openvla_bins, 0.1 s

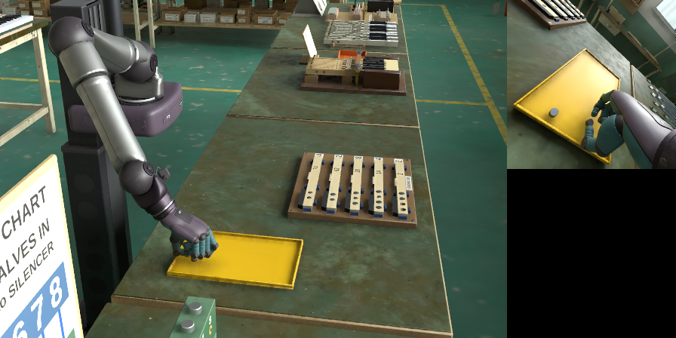R -135 205 1431, 0 91 42, 99 6 -15, 10, tips 18 29 107, 18 64 108, 7 43 74, -10 40 66, -22 39 60. Base. Camera 1621, 0 -91 -42

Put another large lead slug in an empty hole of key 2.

128 128 128 128 128 128 17 128 128 128 129 127 128 128 128 128 128 128 128 128 128 128 128 128 128
